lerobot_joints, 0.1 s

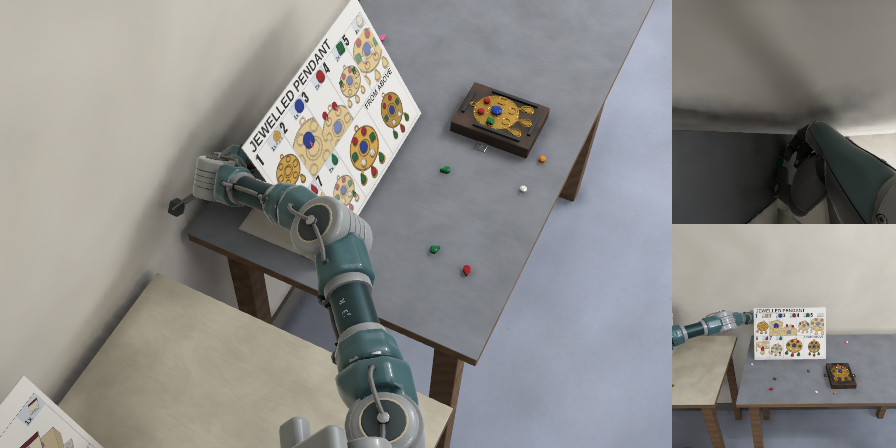R joints 87 70 -120 44 64 -53 46, 432 -777 1, -40 -24 -88, 53 -85 0, 2, tips 17 34 106, 18 58 108, 7 44 67, -9 40 60, -21 40 54. Torso joints 622. Base. Camera -2 304 1471, 14 -56 -81, -98 -19 -3
{"j1.pos": 86.6, "j2.pos": 69.6, "j3.pos": -120.2, "j4.pos": 44.2, "j5.pos": 64.0, "j6.pos": -52.5, "j7.pos": 45.5, "grip.pos": 2, "thumb_x.pos": 17.3, "thumb_y.pos": 33.9, "thumb_z.pos": 106.0, "index_x.pos": 18.3, "index_y.pos": 58.2, "index_z.pos": 107.9, "middle_x.pos": 6.6, "middle_y.pos": 43.7, "middle_z.pos": 66.7, "ring_x.pos": -9.4, "ring_y.pos": 40.0, "ring_z.pos": 59.6, "little_x.pos": -21.3, "little_y.pos": 40.3, "little_z.pos": 54.2, "t1.pos": 622.2, "forward.pos": 0.0, "left.pos": 0.0, "turn_left.pos": 0.0}

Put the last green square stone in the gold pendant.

{"j1.pos": 87.5, "j2.pos": 70.3, "j3.pos": -120.3, "j4.pos": 45.8, "j5.pos": 62.9, "j6.pos": -53.4, "j7.pos": 46.2, "grip.pos": 0, "thumb_x.pos": 17.8, "thumb_y.pos": 37.2, "thumb_z.pos": 104.6, "index_x.pos": 18.8, "index_y.pos": 54.1, "index_z.pos": 105.5, "middle_x.pos": 6.6, "middle_y.pos": 43.7, "middle_z.pos": 64.3, "ring_x.pos": -9.5, "ring_y.pos": 40.5, "ring_z.pos": 57.8, "little_x.pos": -21.2, "little_y.pos": 41.2, "little_z.pos": 52.5, "t1.pos": 622.2, "forward.pos": -0.1, "left.pos": 0.0, "turn_left.pos": 0.0}
